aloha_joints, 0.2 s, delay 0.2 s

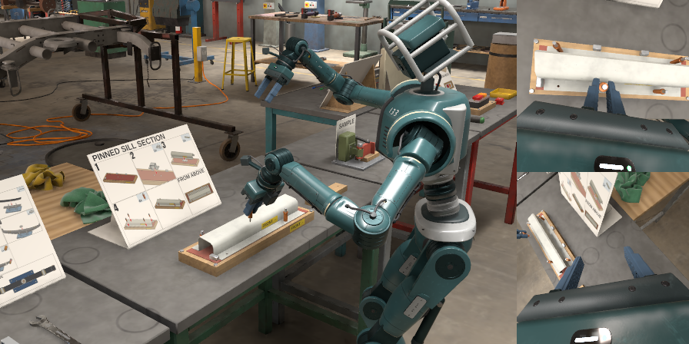R joints 85 44 -48 94 -98 91 9, 558 -193 351, 49 38 -78, 60 -80 -1, 74. L joints 37 57 -27 110 -110 78 -2, 506 278 131, 44 -32 -84, -58 -81 0, 14. Torso joints 418. Base. Camera 178 1793 816, 19 -92 -35, -98 -20 -1
[0.641, 0.998, -0.467, 1.919, -1.913, 1.369, -0.029, 0.13, 1.488, 0.766, -0.839, 1.637, -1.711, 1.584, 0.157, 0.67, 0.418, 0.000, 0.000, 0.000]

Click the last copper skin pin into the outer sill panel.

[0.635, 1.037, -0.435, 1.684, -1.891, 1.296, -0.165, 0.00, 1.488, 0.766, -0.839, 1.637, -1.711, 1.584, 0.157, 0.67, 0.418, 0.000, 0.000, 0.000]
